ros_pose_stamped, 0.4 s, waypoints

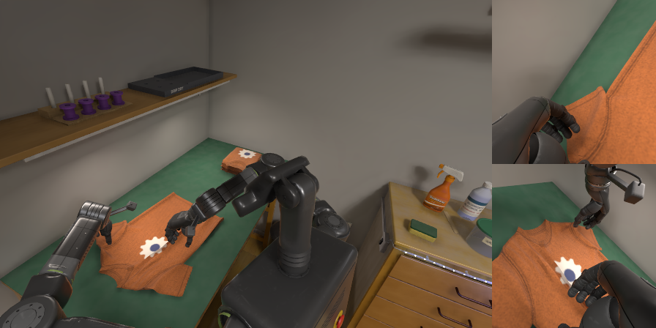R 446 17 88, 0 0 -100, 89 45 0, 37, tips 15 21 124, 21 73 126, 4 73 125, -12 74 121, -28 76 109. L 667 172 56, -1 0 -100, -98 21 1, 38, tips 15 -21 124, 21 -73 126, 4 -73 125, -13 -74 122, -28 -76 109. Base. Camera -69 336 776, 54 -66 -52, -74 -67 8
right_pose: {position: {x: 0.4458, y: 0.0173, z: 0.0881}, orientation: {x: 0.525, y: 0.851, z: -0.001, w: 0.001}}
right_gripper: {position: 0.0371}
right_thumb: {thumb_x: 0.0153, thumb_y: 0.0209, thumb_z: 0.1244}
right_index: {index_x: 0.0209, index_y: 0.0730, index_z: 0.1256}
right_middle: {middle_x: 0.0039, middle_y: 0.0731, middle_z: 0.1249}
right_ring: {ring_x: -0.0122, ring_y: 0.0740, ring_z: 0.1214}
right_little: {little_x: -0.0279, little_y: 0.0757, little_z: 0.1095}
left_pose: {position: {x: 0.6665, y: 0.1719, z: 0.0556}, orientation: {x: 0.629, y: -0.778, z: -0.001, w: 0.003}}
left_gripper: {position: 0.0377}
left_thumb: {thumb_x: 0.0151, thumb_y: -0.0206, thumb_z: 0.1244}
left_index: {index_x: 0.0209, index_y: -0.0734, index_z: 0.1256}
left_middle: {middle_x: 0.0042, middle_y: -0.0733, middle_z: 0.1250}
left_ring: {ring_x: -0.0125, ring_y: -0.0737, ring_z: 0.1219}
left_little: {little_x: -0.0276, little_y: -0.0757, little_z: 0.1093}
base: {forward: 0.0000, left: 0.0000, turn_left: 0.000}

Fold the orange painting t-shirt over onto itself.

right_pose: {position: {x: 0.3890, y: 0.1319, z: 0.0531}, orientation: {x: 0.463, y: 0.887, z: 0.001, w: -0.001}}
right_gripper: {position: 0.0377}
right_thumb: {thumb_x: 0.0150, thumb_y: 0.0206, thumb_z: 0.1251}
right_index: {index_x: 0.0210, index_y: 0.0728, index_z: 0.1257}
right_middle: {middle_x: 0.0039, middle_y: 0.0730, middle_z: 0.1249}
right_ring: {ring_x: -0.0122, ring_y: 0.0738, ring_z: 0.1214}
right_little: {little_x: -0.0278, little_y: 0.0750, little_z: 0.1095}
left_pose: {position: {x: 0.7278, y: 0.1883, z: 0.0541}, orientation: {x: 0.575, y: -0.818, z: 0.004, w: 0.003}}
left_gripper: {position: 0.0376}
left_thumb: {thumb_x: 0.0153, thumb_y: -0.0199, thumb_z: 0.1237}
left_index: {index_x: 0.0208, index_y: -0.0728, index_z: 0.1251}
left_middle: {middle_x: 0.0042, middle_y: -0.0732, middle_z: 0.1248}
left_ring: {ring_x: -0.0126, ring_y: -0.0728, ring_z: 0.1219}
left_little: {little_x: -0.0276, little_y: -0.0755, little_z: 0.1093}
base: {forward: 0.0000, left: -0.0001, turn_left: 0.000}
